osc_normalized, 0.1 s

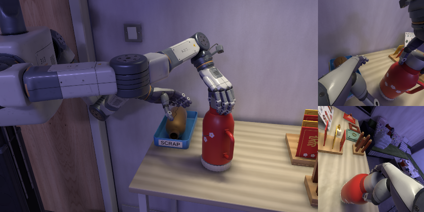R 692 -51 1017, 0 0 -100, 57 -82 0, 55, tips 15 12 124, 21 82 125, 4 83 126, -12 75 121, -28 78 110. L 571 29 968, 62 -41 -67, -55 -84 0, 96, tips 15 26 114, 21 -120 115, 3 -121 117, -13 -122 112, -28 -117 93. Base. Camera 464 -888 1430, 2 90 -43, 100 -5 -5

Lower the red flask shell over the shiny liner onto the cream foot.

[-0.001, -0.002, 0.000, 0.000, 0.008, 0.327, 0.16, 0.000, 0.000, 0.000, 0.000, 0.000, 0.000, 0.000, 0.000, 0.000, 0.000, 0.000, 0.000, 0.000, 0.000, 0.000, 0.000, 0.000, 0.000, 0.000, 0.000, 0.000, -1.00, 0.000, 0.000, 0.000, 0.000, 0.000, 0.000, 0.000, 0.000, 0.000, 0.000, 0.000, 0.000, 0.000, 0.000, 0.000, 0.000, 0.000, 0.000]
